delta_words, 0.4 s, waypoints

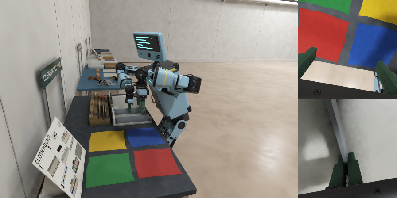R -158 704 1602, 0 100 0, 25 0 -97, 5. L -34 432 1042, 0 100 0, -24 0 97, 110. Base. Camera 743, 1 34 94, 100 -4 0

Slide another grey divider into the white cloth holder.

R open 13 L right 0 B500500500
